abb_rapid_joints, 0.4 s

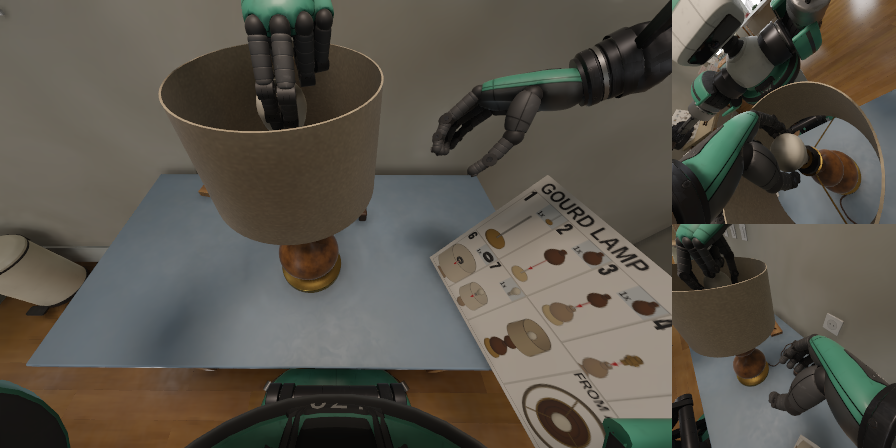R joints 96 80 -75 116 126 -63 9, 419 -178 347, -34 47 -81, 82 57 -1, 47, tips 15 16 124, 21 78 125, 4 78 125, -13 78 122, -27 80 110. L joints 141 16 -122 74 164 -110 -123, 417 61 421, 1 1 -100, 99 13 1, 56, tips 14 -10 124, 24 -82 125, 7 -81 125, -10 -43 56, -22 -42 51. Torso joints 228. Base. Head 0 45. Camera 142 -1 549, 60 0 -80, 0 -100 0
T_ROB_R: MoveAbsJ [95.8,80.3,-74.7,116.0,125.8,-62.5,9.1], vmax, fine, tool0;
T_ROB_R: g_MoveTo 46.9;
T_ROB_R: Set_thumb [14.7,15.7,124.3];
T_ROB_R: Set_index [21.1,77.6,125.3];
T_ROB_R: Set_middle [3.8,77.6,125.1];
T_ROB_R: Set_ring [-12.6,77.9,121.7];
T_ROB_R: Set_little [-27.1,80.3,109.6];
T_ROB_L: MoveAbsJ [141.2,15.6,-122.1,73.6,163.8,-109.8,-122.7], vmax, fine, tool0;
T_ROB_L: g_MoveTo 56.2;
T_ROB_L: Set_thumb [14.1,-10.3,124.2];
T_ROB_L: Set_index [23.9,-82.2,125.4];
T_ROB_L: Set_middle [6.5,-80.7,125.2];
T_ROB_L: Set_ring [-10.2,-42.7,56.1];
T_ROB_L: Set_little [-22.1,-42.1,51.0];
Set_torso [227.6];
Set_base [0.0,0.0,0.0];
Set_head [0.1,45.0];

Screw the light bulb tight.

T_ROB_R: MoveAbsJ [95.8,80.2,-74.7,115.9,125.8,-62.6,9.1], vmax, fine, tool0;
T_ROB_R: g_MoveTo 47.3;
T_ROB_R: Set_thumb [14.5,15.4,123.9];
T_ROB_R: Set_ring [-12.5,77.9,121.4];
T_ROB_R: Set_little [-27.4,80.7,109.0];
T_ROB_L: MoveAbsJ [136.8,36.7,-109.7,89.8,155.4,-84.0,-72.8], vmax, fine, tool0;
T_ROB_L: g_MoveTo 63.1;
T_ROB_L: Set_thumb [15.1,-7.2,124.2];
T_ROB_L: Set_index [23.7,-85.4,125.4];
T_ROB_L: Set_middle [6.5,-85.5,125.2];
T_ROB_L: Set_ring [-10.2,-41.0,61.3];
T_ROB_L: Set_little [-21.9,-40.1,55.4];
Set_base [0.0,0.2,0.0];
